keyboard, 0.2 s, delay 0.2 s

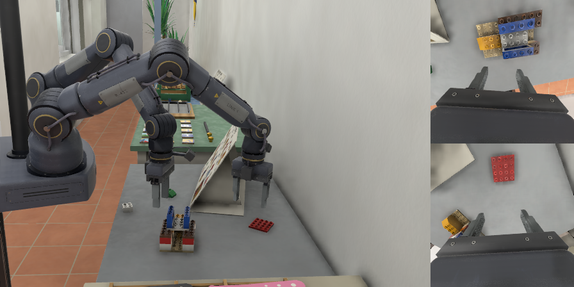R 125 493 1080, 0 100 0, 88 0 -47, 78. L -140 502 1083, 0 100 0, -23 0 -97, 61. Base. Camera 619, 1 29 96, 100 -4 0

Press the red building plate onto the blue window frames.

R> d15 f15 w20 L> a18 f7 w20 e8 x15
